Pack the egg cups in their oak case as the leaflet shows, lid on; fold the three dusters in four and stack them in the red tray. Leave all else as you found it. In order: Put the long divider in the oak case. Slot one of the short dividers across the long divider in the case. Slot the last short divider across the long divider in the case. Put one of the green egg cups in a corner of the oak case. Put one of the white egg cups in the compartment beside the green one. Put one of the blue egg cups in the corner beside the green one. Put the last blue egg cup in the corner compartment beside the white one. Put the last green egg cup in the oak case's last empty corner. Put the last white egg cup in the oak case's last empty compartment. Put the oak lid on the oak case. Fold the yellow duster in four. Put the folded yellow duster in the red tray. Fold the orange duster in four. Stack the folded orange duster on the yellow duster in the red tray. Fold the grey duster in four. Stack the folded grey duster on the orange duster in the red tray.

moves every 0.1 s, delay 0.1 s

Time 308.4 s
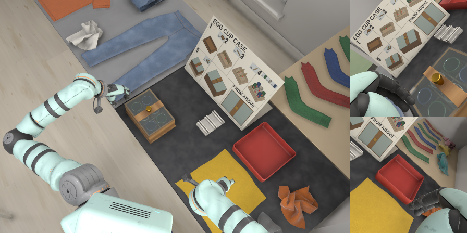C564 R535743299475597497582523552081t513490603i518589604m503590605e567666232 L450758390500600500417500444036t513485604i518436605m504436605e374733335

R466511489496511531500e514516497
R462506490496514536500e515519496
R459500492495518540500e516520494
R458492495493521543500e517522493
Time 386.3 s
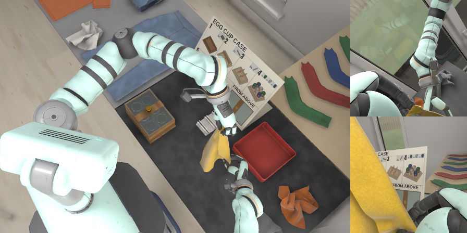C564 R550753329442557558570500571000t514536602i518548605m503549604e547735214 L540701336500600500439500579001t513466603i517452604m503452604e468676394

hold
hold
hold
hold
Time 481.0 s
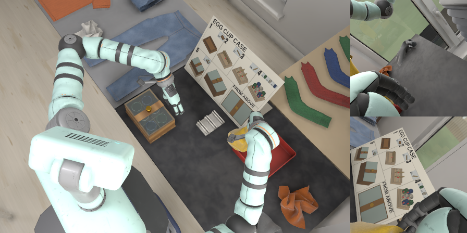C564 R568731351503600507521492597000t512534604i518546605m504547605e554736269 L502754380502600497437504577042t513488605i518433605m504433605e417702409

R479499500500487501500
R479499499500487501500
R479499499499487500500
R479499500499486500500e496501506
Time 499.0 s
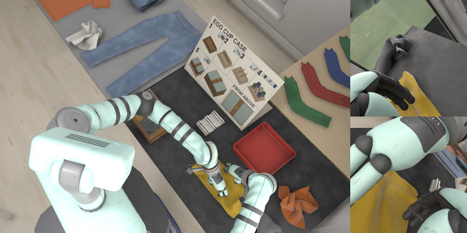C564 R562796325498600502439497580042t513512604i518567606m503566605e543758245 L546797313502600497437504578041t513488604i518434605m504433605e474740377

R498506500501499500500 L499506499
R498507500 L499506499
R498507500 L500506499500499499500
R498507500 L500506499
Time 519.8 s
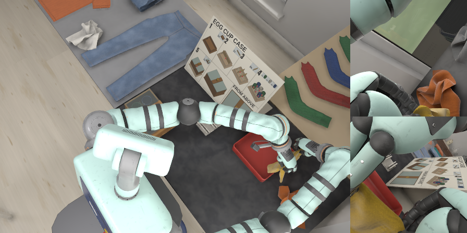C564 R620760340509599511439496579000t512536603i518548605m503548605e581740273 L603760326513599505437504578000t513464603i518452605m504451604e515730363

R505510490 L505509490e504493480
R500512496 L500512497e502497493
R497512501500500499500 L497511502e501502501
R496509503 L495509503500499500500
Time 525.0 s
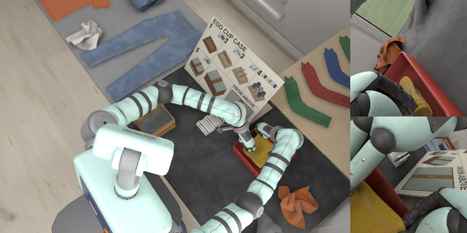C564 R596795371509599512439496579000t512536603i518548605m503548605e566756290 L579795357513599506437504577000t513464603i518452605m504451604e490752396

R499499499 L499499499
R498501499 L498501500
R498502499 L498502500
R498502500 L498502500
R498501500 L499502500
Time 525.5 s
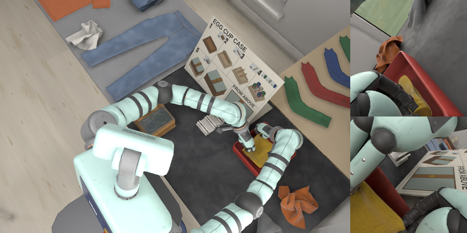C564 R596796371509599512439496579000t512536603i518548605m503548605e566756290 L578796357513599506437504577000t513464603i518452605m504451604e490752396

R498500499 L499501500
R498499499t502509497i500493498m500498499 Lt501492497i499507498m500503499
Rt501499500i500499500m500501500 Lt500501500i500501500m500499500
Rt500491501i500504500m500505500 Lt500509502i500496501m500496501
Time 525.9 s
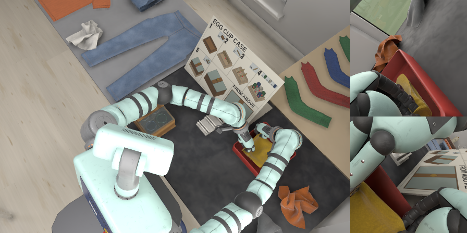C564 R595797371509599512439496579000t513536603i518548605m503548605e566756290 L578797357513599506437504577001t513465603i517452605m504451605e490753396

Rt500490501i500505500m500505501 Lt500510502
Rt500490501m500506501 Lt500509501i500496500
Rt500496500 Lt500504500i500498500
Rt500499500m501504501 Lt500501500
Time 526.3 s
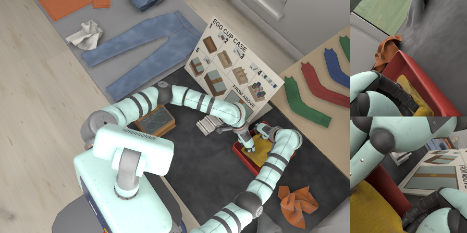C564 R595797371509599512439496579014t513526604i518553605m503552605e566756290 L578797357513599506437504577014t513474605i518448605m504448605e490753396

Rt500499500i500501500m501504501 Lt500501500i500498500m500498500
R498497499t500499500 L499497500
R498496499i500501500m500504500 L499496500t500501500
R498494498 L499494499
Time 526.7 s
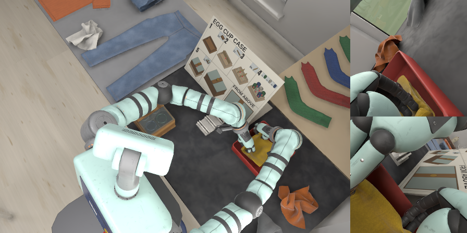C564 R595797372509599512439496579017t513525604i518554605m504555605e566756290 L578797357513599506437504577016t513475605i518446605m504446605e490753396

R498491498 L499492499
R498488499 L498488500
R499483499t500499500i500501500m500499500 L498483500t500502500i500499500m500499500
R499476498 L499476499
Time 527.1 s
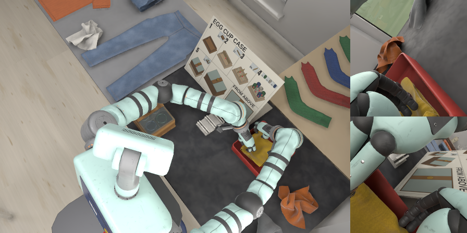C564 R595794372509599512439496579019t513524604i518554605m504558605e566756290 L578794357513599506437504577017t513475605i518446605m504446605e490751396

R499469498t500497500i500503500m499500500 L499470499t500502500i500498500m500498500
R499466499499500500500 L499467499t500502500i500497500m500497500
R498467499m500501500 L499467499501501500500i500498500
R498479499 L499479500
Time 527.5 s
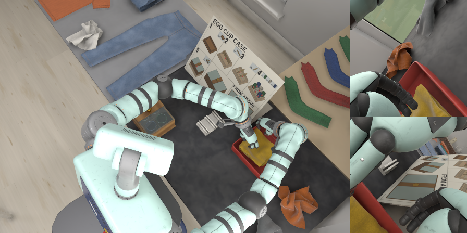C564 R595782371509599511439497579022t513522604i518557605m503557605e568751290 L578782357513599506437504577021t513478605i518444605m504444605e491745398

R499492499 L499492499500500500500
hold
hold
hold
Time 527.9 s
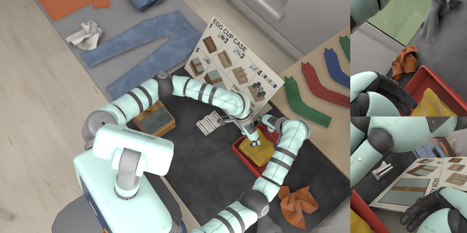C564 R595777372509599511439497579024t512521604i518557605m504558605e569749290 L578777357513599506437503578023t513478605i518443605m504442605e492742399

hold
R498498497 L500499499
R499498497 L501499498
hold
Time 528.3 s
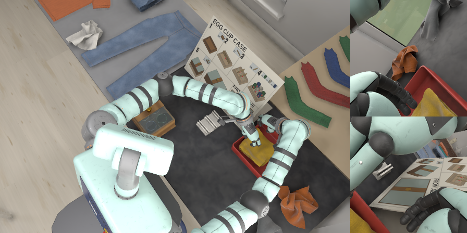C564 R595777371509599511439497579024t512521604i518557605m504558605e569749290 L579777357513599506437503578023t513479605i518443605m504442605e492742399

hold
hold
R500496490500501501500t500499500i500501500 L495497500499500501500t500501500i500499500
R502494480500502502500t500498500i500502500m500502500 L491495501498500502500t500502500m500499500
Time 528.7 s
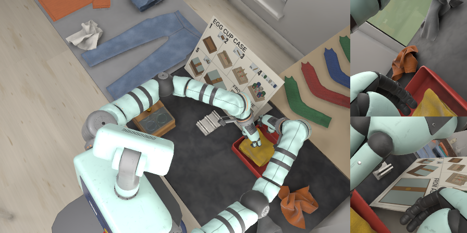C564 R595777371509599511439497579024t512521604i518557605m504558605e569749290 L579777357513599506437503578023t513479605i518443605m504442605e492742398

R504492472500503504500 L487493502498500502500i500499500
R505490466499503505500t500497500i500502500m500502500 L484493502497500503500t500502500i500498500m500498500
R506489463499502505500 L484493502497500504500
R506490463499503506500t500498500i500502500m500502500 L484493503497500505500t500502500i500498500m500498500
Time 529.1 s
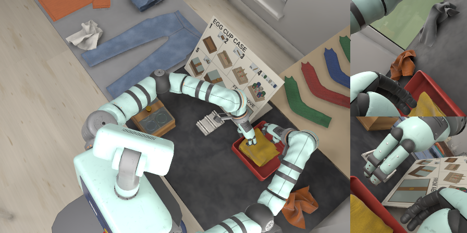C564 R598774358504599510443494582028t512519604i518560605m504560605e573754280 L573775358509600502437504577027t512480605i518441605m504441605e489741402

R507491463498503506500 L484493503497500505500
R508492463498503506500t500498500i500502500m500502500 L484494502497500504500t500502500i500498500m500498500
R508493463499503504500m500502500 L483496502i500499500
R508495463499503502500t500497500i500502500m500502500 L482497501499500501500t500502500i500498500m500498500
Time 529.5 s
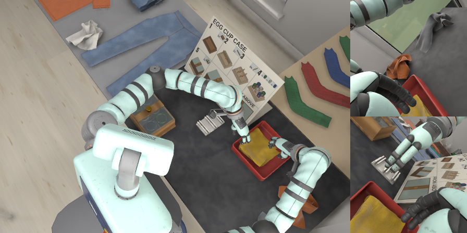C564 R601771342497600508447491585032t512517604i518562605m504562605e577756267 L566773359503600498437504577031t512482605i518439605m504439606e485740405

R509496463498503500500m500502500 L481498501
R510497463498503500500t500497500i500503500m500502500 L481499500t500502500i500498500m500498500
R510498464498502500500m500502500 L481500500
R510499464499503500500t501497500i500503500m500502500 L482500501t500502500i500498500m500498500
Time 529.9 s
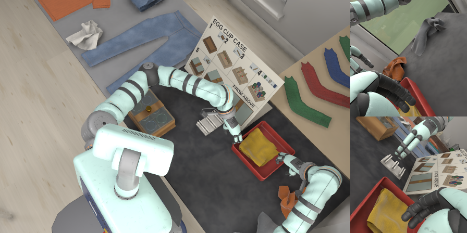C564 R606770326497600506451493587037t512515604i518564605m504564605e579756254 L558773359503600498436504577034t512484605i518437605m504437606e479740409

R511499463499503500500m500502500e499501477 L482500501
R511499463498503499500t500498500i500502500m500502500e498500479 L481500500t500502500i500498500
R511501463498503499500m500502500 L481500500m500499500
R512503464498503500500t500498500i499502500 L482500500t501503500i500498500m500498500
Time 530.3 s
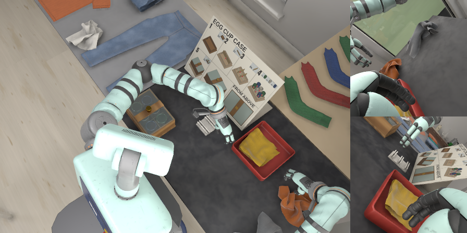C564 R612770307499600505456495590042t513512604i518567605m504567605e579756239 L549773359503600497436504577038t512486605i518435605m504435606e471740413

R512506467 L482501500
R512509470i500501500m500501500 L482500500i500498500m500498500
R512514472 L481500500t500502500
R512515474 L482500501m500499500
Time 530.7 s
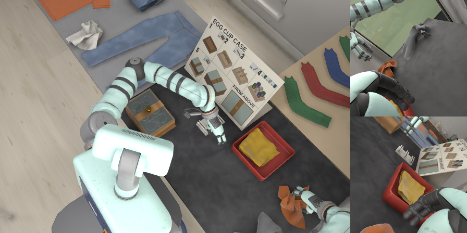C564 R618774295498600504457496590045t513511604i518568605m504568605e578756232 L542774359503600497436504577042t513488605i518433605m504433606e466740415

R509512479 L486500501i500499500
R506508485 L490500500
R503504493
hold
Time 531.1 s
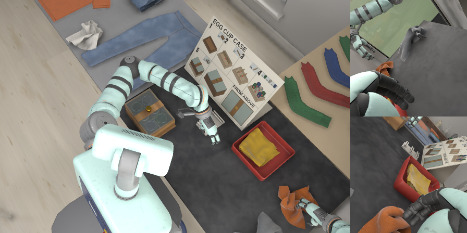C564 R622780287498600504457496590045t513511604i518568605m504568605e577757229 L537775359503600497436504577044t513489605i518432605m504432606e461740416

R499498500
hold
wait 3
R499498501
hold
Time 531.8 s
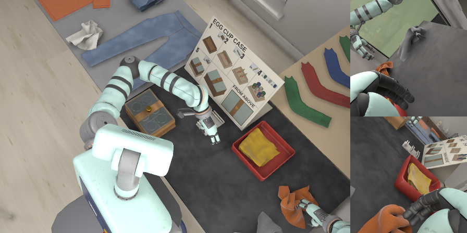C564 R622780287498600503457496590045t513511604i518568605m504568605e577757229 L537775359503600497437504577044t513489605i518432605m504432606e461740416

L498498500
hold
hold
R500501499500501499500
R501504498t500501500
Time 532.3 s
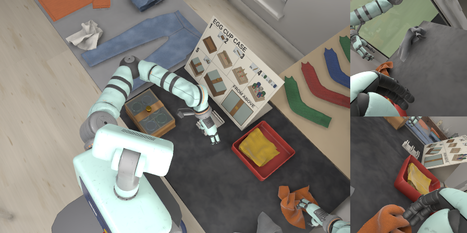C564 R622780287498600503457496590045t513511604i518568605m504568605e577757229 L537775359503600497437504577044t513489605i518432605m504432606e460740416

R502507497500502500500t500505500i500497500m500498500e499507506
R503509497500503500500t500503500i500498500
R504510497t500503500i500498500
R504509496500502499500t500508499i500494499m500496499
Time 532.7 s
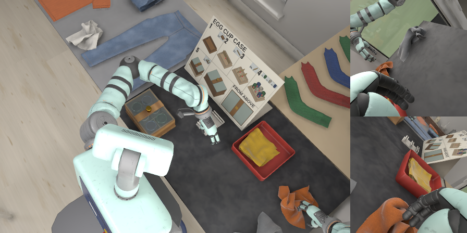C564 R624784286499600504460496592040t513514604i518566605m504567605e576759230 L537775359502600497437504577044t513489605i518432605m504432606e460740416

R503509496500503499500t500501500i500499500m500499500
R503510497t500505500i500497500m500498500
R502510498500502500500t500498501i500500501m500498501
R501510498t500502500i500498500m500499500 L499499500
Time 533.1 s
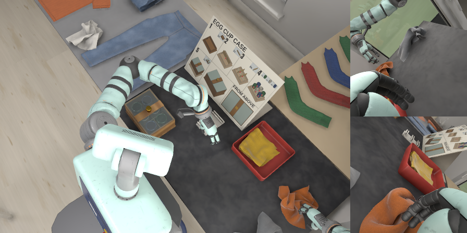C564 R626789285499600504463496593033t513518604i518563605m504564605e575761230 L537774359503600497437504577044t513489605i518432605m504432606e460740416

R500511498t500498500i500499500m500499500
R500511500
R499511500
R499510500
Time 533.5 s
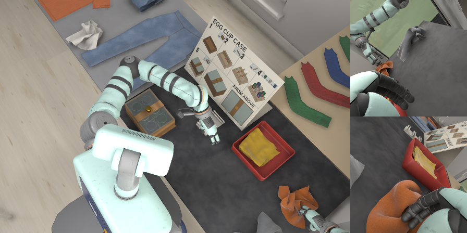C564 R627796284499600504464496593034t513516604i518562605m504563605e574764232 L537775359503600497437504577044t513489605i518432605m504432606e460740416

R499510500
R498510500
R498508500
R499505500
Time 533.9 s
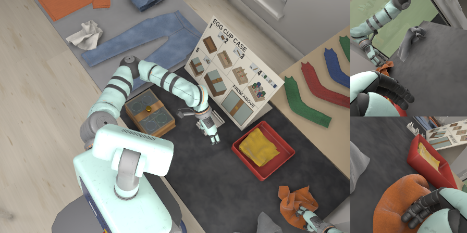C564 R627800284499600504464496593034t513516604i518562605m504563605e573766232 L537775359503600497437504577044t513489605i518432605m504432606e460740416

R499502500
hold
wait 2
R499500500
R499501500
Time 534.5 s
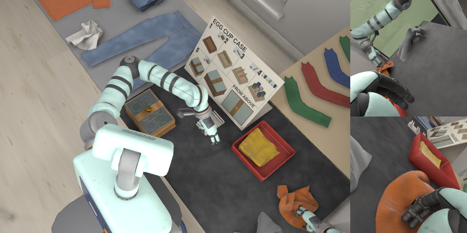C564 R627802284499600504464496593034t513516604i518562605m504563605e572767233 L537775359503600497437504577044t513489605i518432605m504432606e460740416

R498502500
R498502499
R499501499
R499502500
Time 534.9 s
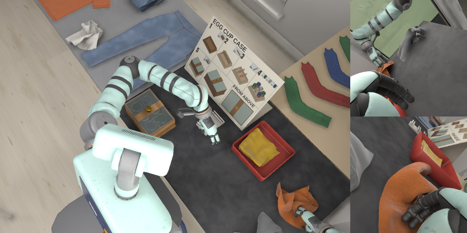C564 R627803284499600504464496593034t513516604i518562605m504563605e572767233 L537775359503600497437504577044t513489605i518432605m504432606e460740416

hold
R499502500t500501500i500499500m500498500
R499502500500500500500t501505500i500497500
Rt501512498i500492499m500496499
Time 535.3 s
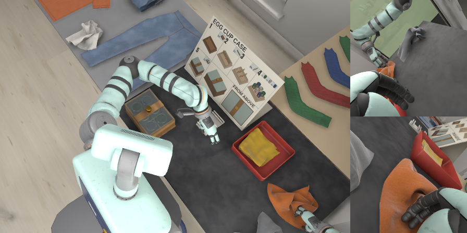C564 R627803284499600503464497593034t513516604i518562605m504563605e572767233 L537775359503600497437504577044t513489605i518432605m504432606e460740416

Rt501518496i499489497m500494498
R499501501t501517496i499490497m500494498
Ri500493499m500495499
R498500501t500502500i500498500
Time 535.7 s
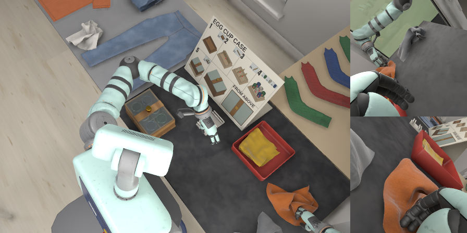C564 R627804285499600503464497593011t513531601i517552603m504557604e572767233 L537775359502600497437504577044t513489605i518432605m504432606e461740416

Rt500496502i500501501m500499501
R498500499
R499501499t500494503i500503502
Rm500500501
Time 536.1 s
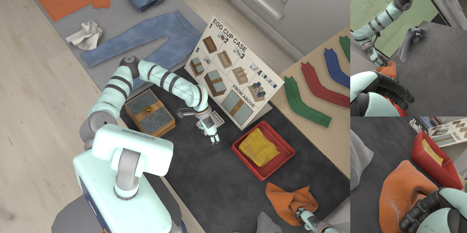C564 R626804285500600504464496593007t514533601i517550603m504554604e572767233 L537775359503600497437504577044t513489605i518432605m504432606e460740416

R499502499t499494502i500503501
hold
R499503500t499493502i501504501m500501501
R499502500t499491502i501505501m500502501
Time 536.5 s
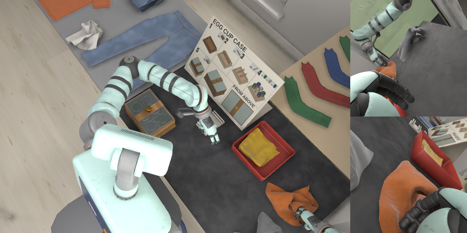C564 R626804285500600504464496593008t513532602i517551604m504554604e572767234 L537775359503600497437504577044t513489605i518432605m504432606e460740416

Rt499490502i500506501m500503501
Ri500505501m500504501
Rt499490502i500504501
R499502499t500494502i500501501m500500501
Rt500499501i500499500m500499500
